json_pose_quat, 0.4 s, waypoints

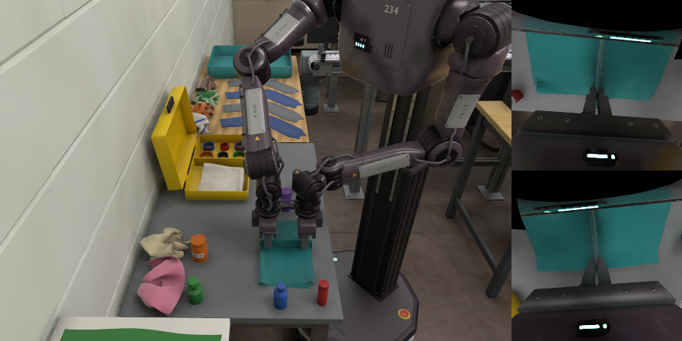R 451 -37 36, 0 -1 -100, 64 77 0, 5. L 371 31 35, 0 0 -100, -64 -77 0, 4. Base. Camera 991 610 905, -50 -64 -59, -78 62 -2
{"right": {"position": [0.451, -0.037, 0.036], "rotation": [0.002, 0.342, 0.940, -0.003], "gripper": 0.005}, "left": {"position": [0.371, 0.031, 0.035], "rotation": [0.001, -0.940, 0.342, 0.002], "gripper": 0.004}, "base": [0.000, 0.000, 0.000]}

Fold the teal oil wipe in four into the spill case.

{"right": {"position": [0.452, -0.039, 0.075], "gripper": 0.001}, "left": {"position": [0.373, 0.030, 0.075], "rotation": [0.001, -0.940, 0.342, 0.003], "gripper": 0.003}}
